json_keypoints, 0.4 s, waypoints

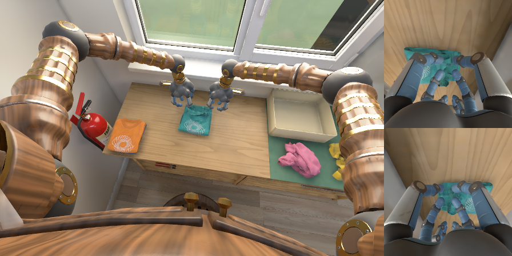R 720 -37 942, 0 11 -99, -70 71 8, 34, tips 0 -27 179, 27 0 179, 0 27 179, -27 0 179. L 714 152 940, 0 -10 -100, 71 70 -7, 38, tips 0 29 179, 29 0 179, 0 -29 179, -29 0 179. Base. Camera 104 11 1780, 46 7 -88, 15 -99 0
{"right": {"points": [719.8, -49.9, 1061.4, 739.2, -55.9, 940.0, 701.0, -17.5, 944.2], "thumb": [0.0, -26.7, 179.0], "index": [26.8, -0.1, 178.7], "middle": [0.0, 27.2, 178.7], "ring": [-27.0, 0.1, 178.7]}, "left": {"points": [714.1, 163.9, 1059.7, 734.5, 172.5, 938.2, 693.2, 132.2, 942.2], "thumb": [0.0, 28.5, 178.7], "index": [28.8, 0.0, 178.7], "middle": [0.1, -29.0, 178.8], "ring": [-29.0, -0.2, 179.2]}, "base": [0.0, 0.0, 0.000]}

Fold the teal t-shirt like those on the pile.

{"right": {"points": [716.6, -88.0, 1058.0, 736.5, -91.3, 936.7, 698.4, -53.0, 941.5], "thumb": [0.0, -27.3, 178.9], "middle": [-0.1, 27.1, 178.6], "ring": [-27.1, 0.0, 178.7]}, "left": {"points": [681.0, 87.1, 1044.0, 702.2, 103.5, 923.5, 660.7, 62.8, 924.7], "thumb": [0.0, 28.6, 178.7], "index": [29.0, 0.0, 178.7], "middle": [0.1, -29.2, 178.8], "ring": [-29.2, -0.2, 179.2]}}
